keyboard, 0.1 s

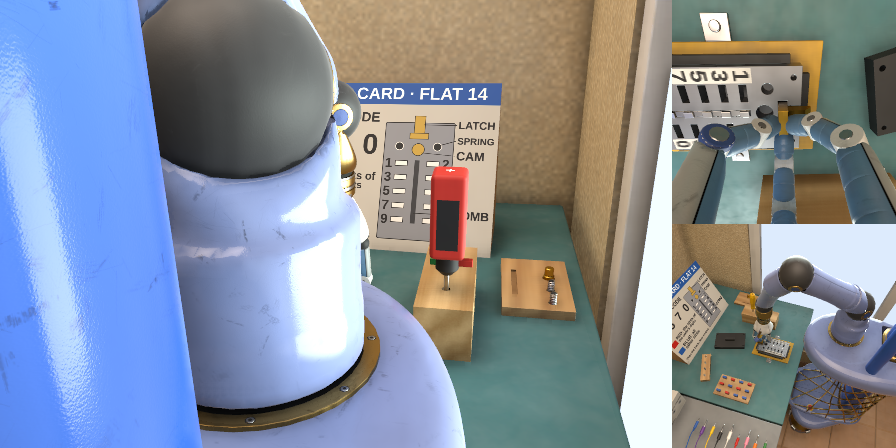R -19 388 721, -2 100 2, 70 0 72, 4, tips 0 -11 146, 10 5 145, -7 4 145. Base. Camera 1197, -1 36 93, 100 4 0

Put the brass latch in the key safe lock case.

> r1 x4
